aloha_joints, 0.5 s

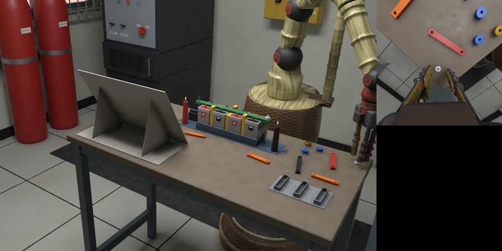R joints -47 10 35 94 -1 40 95, 410 388 42, 1 0 -100, -73 -68 -1, 38. Torso joints 186. Base. Camera 1799 413 713, -80 -42 -42, -47 88 2
[-0.821, 0.169, 0.612, 1.640, -0.025, 0.703, 1.663, 0.29, 0.186, 0.000, 0.000, 0.000]

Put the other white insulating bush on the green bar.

[-0.812, 0.180, 0.615, 1.634, -0.025, 0.696, 1.654, 0.29, 0.186, 0.000, 0.000, 0.000]
